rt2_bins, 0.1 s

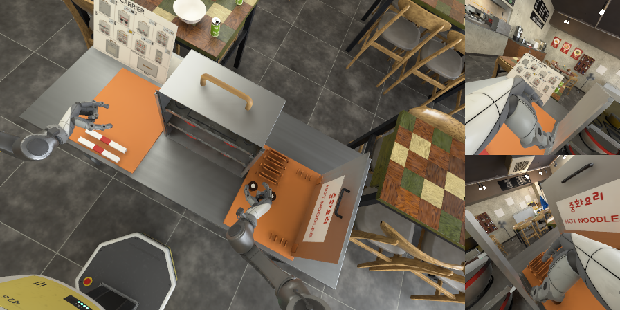R 677 -340 161, 73 47 -50, 57 -82 5, 36, tips 13 15 134, 16 86 135, 7 47 80, -11 44 71. L 605 260 277, 63 -63 -46, -71 -71 1, 40, tips 12 -12 134, 16 -90 136, 7 -47 80, -11 -43 71. Base. Camera 382 -204 1077, 37 1 -93, 44 -88 17

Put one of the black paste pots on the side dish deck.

0 129 112 118 129 130 131 166 128 128 128 128 128 128 128 128 128 128 128 128 128 128 128 128 128 128 158 128 128 128 128 128 128 128 128 128 128 128 128 128 128 128
